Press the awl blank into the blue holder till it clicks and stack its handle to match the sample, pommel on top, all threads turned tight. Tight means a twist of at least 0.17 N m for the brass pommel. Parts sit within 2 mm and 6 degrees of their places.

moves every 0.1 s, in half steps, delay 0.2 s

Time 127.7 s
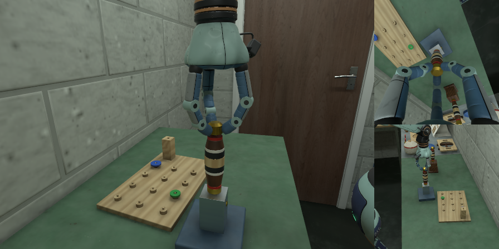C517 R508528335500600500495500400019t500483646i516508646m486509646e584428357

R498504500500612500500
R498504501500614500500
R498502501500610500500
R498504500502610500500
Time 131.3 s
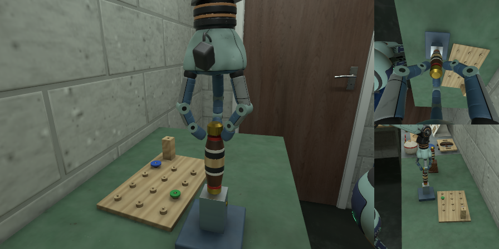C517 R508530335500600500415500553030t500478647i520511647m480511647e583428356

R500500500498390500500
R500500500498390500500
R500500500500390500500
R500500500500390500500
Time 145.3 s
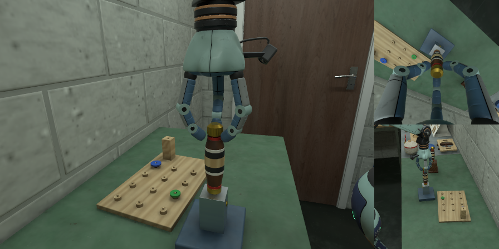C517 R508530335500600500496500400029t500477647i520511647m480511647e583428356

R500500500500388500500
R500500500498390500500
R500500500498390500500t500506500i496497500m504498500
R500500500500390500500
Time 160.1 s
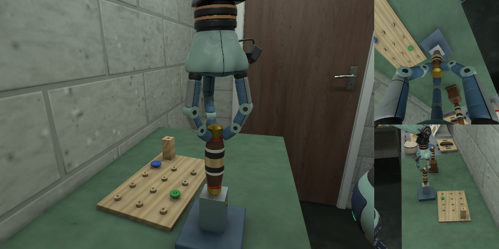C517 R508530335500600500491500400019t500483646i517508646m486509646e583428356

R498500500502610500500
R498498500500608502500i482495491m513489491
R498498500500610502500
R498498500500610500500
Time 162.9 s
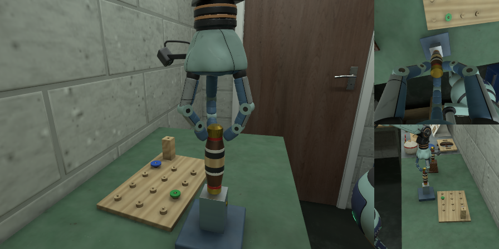C517 R508530335500600500578500562029t500478646i520510646m480512647e583428356

R500500500500446500500
hold
R500500500500498500500
Rt500504500i496498500m504498500
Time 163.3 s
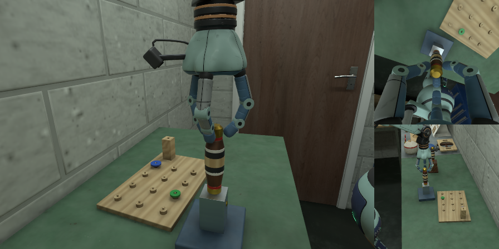C517 R508530335500600500538500592030t500477646i520511646m480512646e583428356

hold
hold
Rt500504500i496498500m504498500
Rt500499500i496498500m499500500
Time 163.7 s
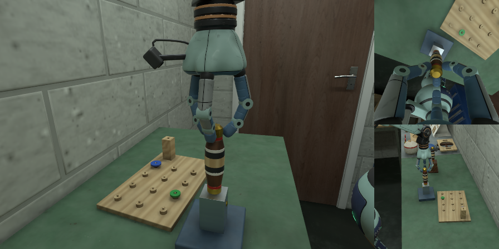C517 R508530335500600500538500592024t500480646i517510646m482510646e583428356

Rt500499500i499500500m501500500
Rt500507497i492495495m510494495
Rt500513494i485491490m517490490
R500500500500504500500t500512495i486492492m515491492
R498500500500526500500t500512494i485491491m517491491
R498500500500548500500
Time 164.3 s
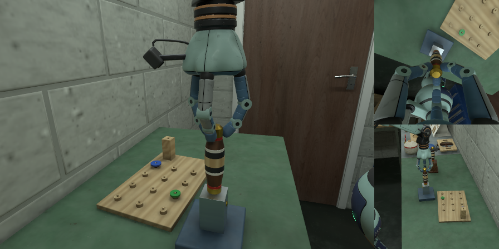C517 R508530335500600500539500592019t500482646i514508646m484509646e583428356

R500498500500558500500i484492491m516490491
R500498500500560500500t500513494i481492490m517487490
R500500500500562500500t500515493i478493488m517484488
R500498500502558500500t500514493i480496489m515482489
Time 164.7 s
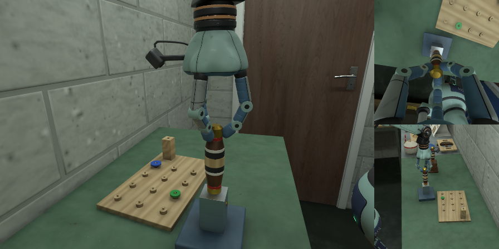C517 R508530335500600500568500573019t500483645i516505645m487513646e583428356

R500498498502536500500t500515493i478497489m515479488
Rt500517491i476498487m517476485
Ri475499487m516475485
Ri475500487m515474485
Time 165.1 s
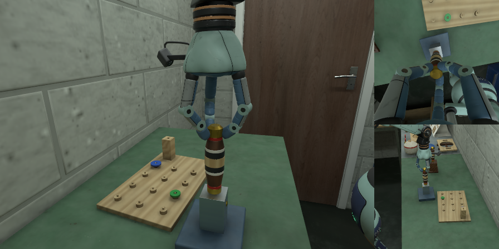C517 R508530336500600500589500546018t500484645i515502645m488515645e583428356

Rt500512494i482497491m514481489
Rt500504498i493500497m505493497
Rt500499500i501500500m499501500
Rt500497500i502502500m497501500
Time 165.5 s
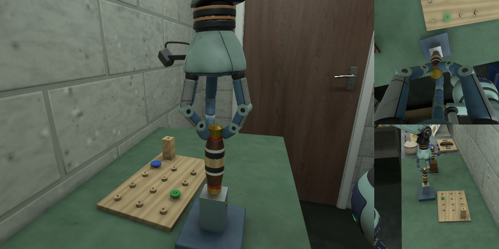C517 R508530336500600500589500546018t500483645i515502645m488515645e583428356

Rt500495500i503503500m495502500
Rt500493500i505507500m493500500
Rt500495501i506508501m493497501
Ri503508501m495496501
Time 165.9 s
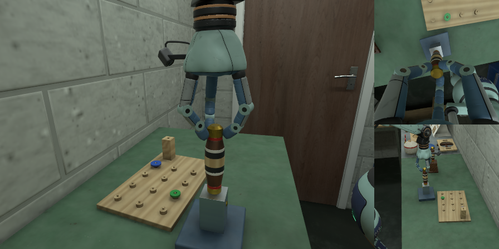C517 R508530335500600500589500546026t500479645i519504645m485517645e583428356

R500498500t500495501i505507501m493499501
R500484500
R502468500t500494500i505503500m494502500
R506452501t500495500i504502500m495502500
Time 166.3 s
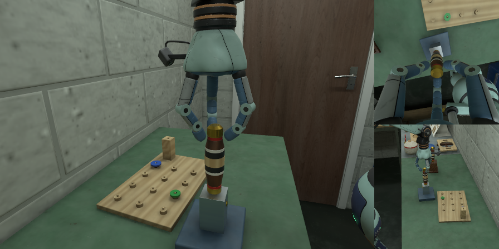C517 R508529335500600500589500546038t500473647i524513646m477514647e584428356

R514444502t500494500i504503500m495502500
R540454506i503502500m496502500
R563470510t500496500i504503500m496502500
R574482511
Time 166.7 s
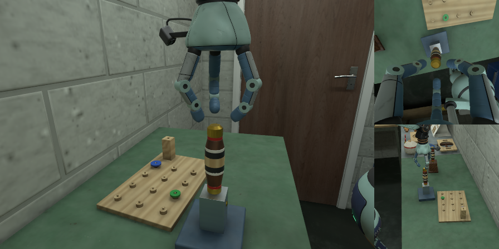C517 R510519336500600500589500547051t500466647i529516646m471517647e591425358

R572488510t500497500i503502500m497502500
R558492509m498501500
R544494507
R524498502
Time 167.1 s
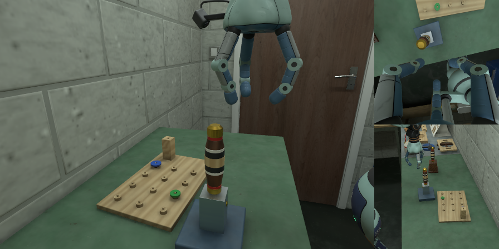C517 R526515338499600500589500546059t500463647i532519646m468519647e606422362

R506500500
hold
hold
hold
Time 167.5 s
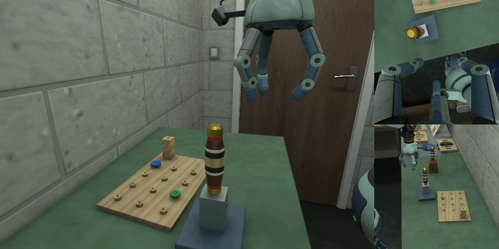C517 R530514339500600500589500547060t500462647i533519646m467519647e608421362

hold
hold
hold
hold
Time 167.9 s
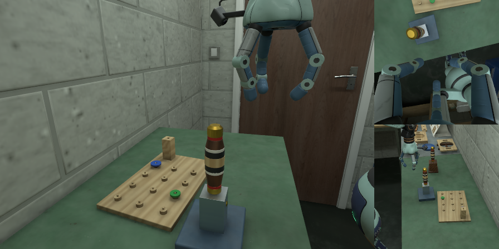C517 R530514339500600500589500546060t500462647i533519646m467519647e608421362

hold
hold
hold
hold
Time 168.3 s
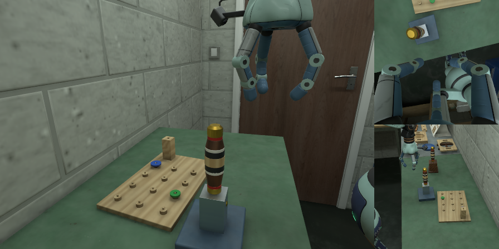C517 R530514339500600500589500546060t500462647i533519646m467519647e608421362

done
